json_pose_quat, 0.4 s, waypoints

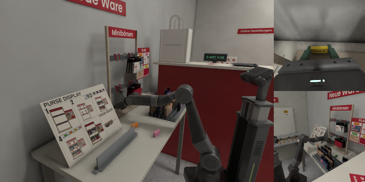R 710 -351 34, 81 -32 -50, -37 -93 0, 56. Base. Camera 534 813 524, -2 -96 -29, -100 2 1
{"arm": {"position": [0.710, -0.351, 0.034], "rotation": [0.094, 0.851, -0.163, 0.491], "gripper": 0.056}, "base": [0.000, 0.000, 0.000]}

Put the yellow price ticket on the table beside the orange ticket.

{"arm": {"position": [0.647, -0.315, 0.038], "rotation": [0.085, 0.853, -0.148, 0.493], "gripper": 0.046}}
